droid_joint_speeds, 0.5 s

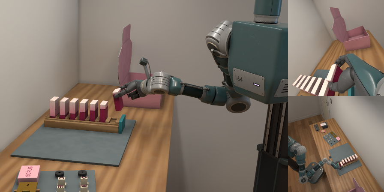R joints -40 19 41 130 -19 -67 136, 260 -571 155, 74 -47 -48, -55 -84 -2, 52, tips 14 12 124, 24 78 125, 6 79 125, -10 43 56, -22 42 51. Torso joints 775. Base. Camera 877 854 592, -44 -85 -28, -89 45 5

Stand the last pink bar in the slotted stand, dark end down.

[0.09, -0.01, -0.12, -0.05, 0.04, 0.04, 0.04, 0.61, 0.000, 0.000, 0.000, 0.000, 0.000, 0.000, 0.000, 0.000, 0.000, 0.000, 0.000, 0.000, 0.000, 0.000, 0.000, 0.001, 0.000, 0.000, 0.000]
